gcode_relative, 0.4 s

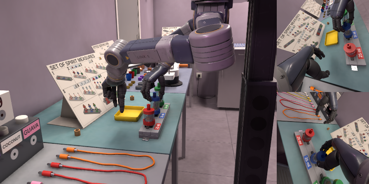R 299 80 110, 0 1 -100, 79 61 0, 37, tips 16 20 125, 24 71 126, 6 72 125, -10 43 57, -21 42 52. L 393 269 133, 0 0 -100, -50 87 0, 52, tips 15 -13 124, 23 -80 125, 6 -80 125, -10 -41 66, -22 -39 59. Base. Camera 98 1115 447, 24 -93 -28, -97 -24 -4

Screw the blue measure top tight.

T1 G91 G1 X0.2 Y-0.3 Z0.0 A-0.1 B-0.1 C-23.6 S21.1
T1 M100 (thumb) -0.2 4.9 -1.3
T1 M100 (index) -0.3 -2.8 -0.2
T1 M100 (middle) 0.1 -2.0 -0.2
T1 M100 (ring) 0.1 0.0 -0.9
T1 M100 (little) -0.4 0.0 -1.2
T2 G91 G1 X0.0 Y0.0 Z0.0 A0.0 B0.0 C0.0 S51.9
